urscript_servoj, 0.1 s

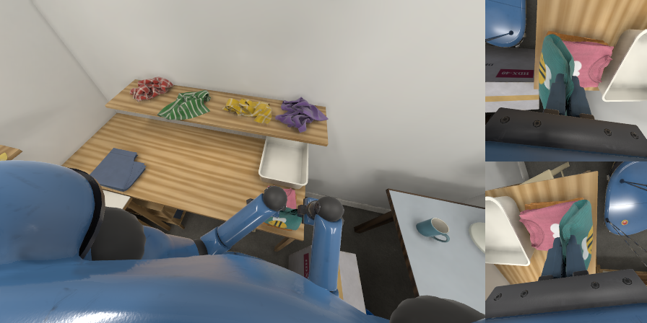R joints -4 -13 132 5 -106 -86, 378 -174 1008, 22 10 -97, -97 -3 -23, 9. L joints -46 2 117 -6 -106 -46, 375 -51 1008, 23 -8 -97, 97 3 23, 10. Torso joints 801. Base. Camera 101 17 1716, 56 14 -82, 24 -97 0
servoj([-0.0784, -0.2316, 2.3089, 0.0835, -1.8426, -1.5059]) # right
rq_move(230) # right
servoj([-0.7966, 0.0381, 2.0347, -0.1113, -1.8460, -0.7966]) # left
rq_move(228) # left
set_torso([0.801])
set_base([0.000, 0.000, 0.0000])

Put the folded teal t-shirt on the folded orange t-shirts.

servoj([-0.0797, -0.1730, 2.2474, 0.0795, -1.8659, -1.5049]) # right
rq_move(237) # right
servoj([-0.7507, 0.0774, 1.9779, -0.0829, -1.8469, -0.8300]) # left
rq_move(235) # left
set_base([0.000, 0.000, -0.0001])
